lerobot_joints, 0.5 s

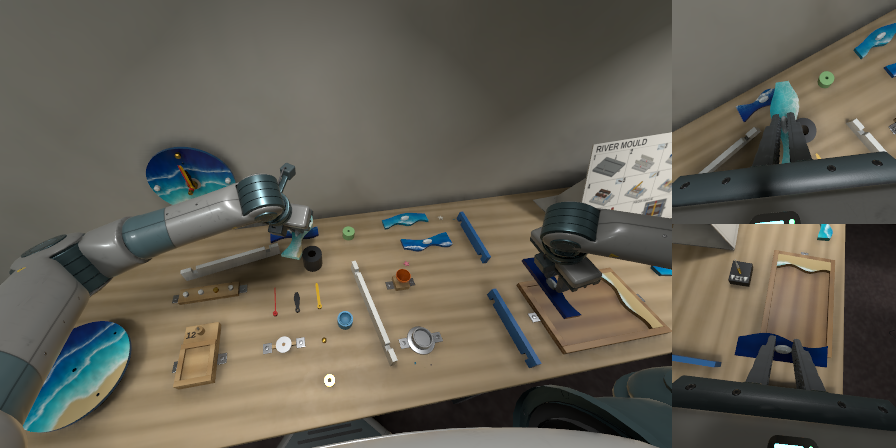R joints 41 87 -66 132 -129 96 139, 356 -585 131, 0 -51 -86, -100 0 1, 28. L joints 63 25 -76 116 -137 88 61, 607 15 148, 45 -18 -87, -37 -93 0, 12. Torso joints 828. Base. Camera 131 -15 700, 65 -10 -76, -16 -99 0
{"right_j1.pos": 40.9, "right_j2.pos": 87.1, "right_j3.pos": -65.9, "right_j4.pos": 132.1, "right_j5.pos": -129.3, "right_j6.pos": 96.4, "right_j7.pos": 139.0, "right_grip.pos": 22, "left_j1.pos": 62.7, "left_j2.pos": 25.0, "left_j3.pos": -75.6, "left_j4.pos": 115.9, "left_j5.pos": -137.4, "left_j6.pos": 88.3, "left_j7.pos": 61.5, "left_grip.pos": 10, "t1.pos": 828.1, "forward.pos": 0.0, "left.pos": 0.0, "turn_left.pos": 0.0}

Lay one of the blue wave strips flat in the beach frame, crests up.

{"right_j1.pos": 32.2, "right_j2.pos": 90.8, "right_j3.pos": -72.9, "right_j4.pos": 126.3, "right_j5.pos": -138.8, "right_j6.pos": 80.4, "right_j7.pos": 141.1, "right_grip.pos": 1, "left_j1.pos": 62.7, "left_j2.pos": 25.0, "left_j3.pos": -75.6, "left_j4.pos": 115.8, "left_j5.pos": -137.3, "left_j6.pos": 88.3, "left_j7.pos": 61.4, "left_grip.pos": 0, "t1.pos": 828.2, "forward.pos": 0.0, "left.pos": 0.0, "turn_left.pos": 0.0}
